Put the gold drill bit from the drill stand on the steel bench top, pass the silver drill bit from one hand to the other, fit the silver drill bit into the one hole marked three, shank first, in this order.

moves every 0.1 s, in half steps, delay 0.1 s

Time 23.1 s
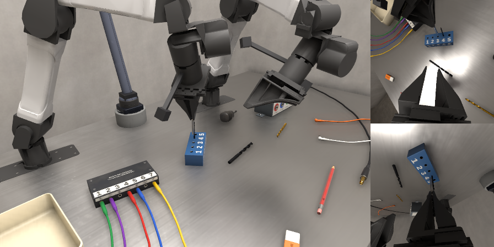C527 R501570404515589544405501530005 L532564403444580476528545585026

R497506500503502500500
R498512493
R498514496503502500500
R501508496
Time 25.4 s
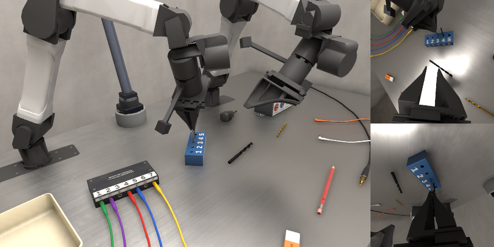C527 R501577403516589544405501531005 L532564403444580476528545585026

R497524498
R497530498505500504500
R497532498
R496534499
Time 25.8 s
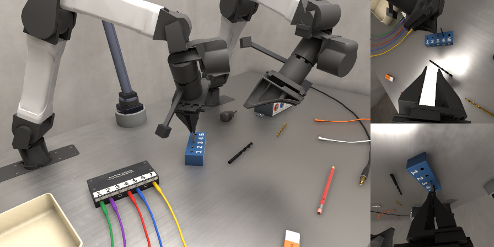C527 R501580403516588545405501532005 L532564403444580476528545585026

R494534498
hold
hold
R496516499
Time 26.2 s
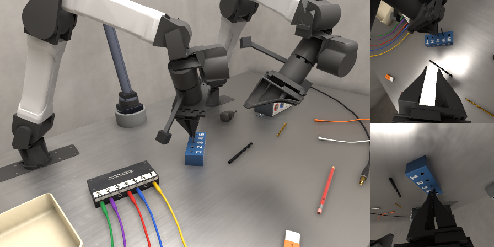C527 R501582403516588545405501531005 L532564403444580476528545585026

hold
R495516496502500504513
R495514496
hold
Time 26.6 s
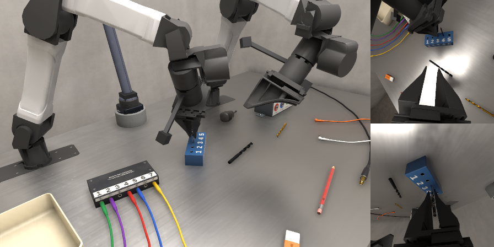C527 R501582403516588545405501532018 L532564403444580476528545585026

R496514499
R496508499
R496476492501500498500
R499442482501500496500
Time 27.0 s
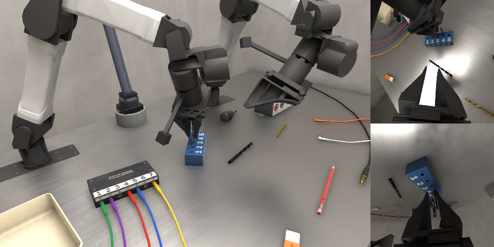C527 R500582402515588545405500532018 L532564403444580476528545585026

R497418465500500493500
R493410447500498490520
R481420423
R473434404500500493521
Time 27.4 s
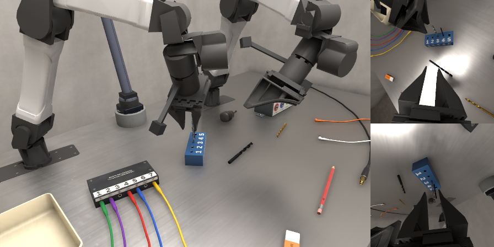C527 R498571393515588545405501531038 L532564403445580476528545585026

R469456403502500497500
R472474421503500500500
R484484455
R496494479
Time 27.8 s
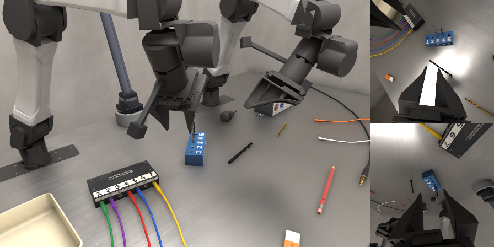C527 R493566378515588544405501531050 L532564403444580476528545585026

hold
hold
hold
hold
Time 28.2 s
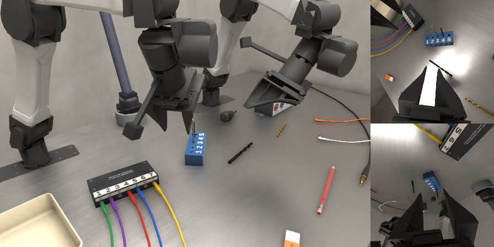C527 R492565377516588544405501531050 L532564403445580476528545585026

hold
hold
hold
hold
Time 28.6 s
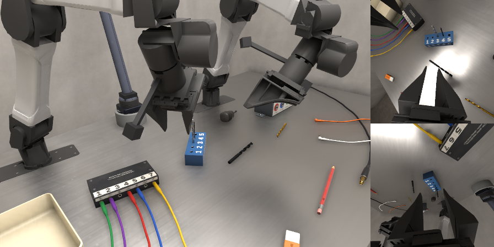C527 R492565377516588544405501531050 L532564403445580476528545585026

hold
hold
hold
hold
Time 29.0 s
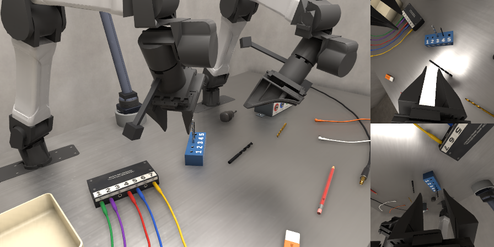C527 R492565377516588544405501531050 L532564403445580476528545585026

done
